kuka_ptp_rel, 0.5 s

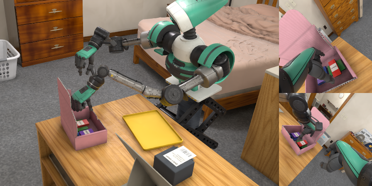R joints 67 49 -37 112 54 -76 28, 587 -173 1017, 22 10 -97, 93 29 24, 17, tips 15 24 125, 15 69 125, 6 43 74, -10 41 66, -21 39 60. L joints 75 0 -41 60 22 -81 30, 691 -7 917, -1 -2 -100, -99 11 1, 62, tips 15 6 125, 15 -100 126, 6 -44 74, -10 -40 66, -21 -39 60. Torso joints 198. Base. Camera 1216 1120 1717, -53 -69 -49, -82 57 7

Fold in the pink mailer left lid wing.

R: PTP_REL {A1 -2.46, A2 -1.57, A3 -0.77, A4 -2.88, A5 2.93, A6 7.12, A7 -8.46}
R: GRIP(8.3)
R: SET_thumb({thumb_x 0.7, thumb_y 8.5, thumb_z -0.5})
R: SET_index({index_x 1.3, index_y -6.4, index_z -1.0})
R: SET_middle({middle_x 0.4, middle_y 0.0, middle_z -1.4})
R: SET_ring({ring_x 0.0, ring_y 0.4, ring_z -1.7})
R: SET_little({little_x 0.2, little_y 0.1, little_z -1.8})
L: PTP_REL {A1 -3.16, A2 6.59, A3 2.30, A4 10.11, A5 1.06, A6 -1.55, A7 -1.16}
L: GRIP(53.4)
L: SET_thumb({thumb_x 0.0, thumb_y -8.1, thumb_z -0.1})
L: SET_index({index_x 0.0, index_y 8.0, index_z -0.1})
SET_base({forward 0.3, left 0.0, turn_left 0.00})
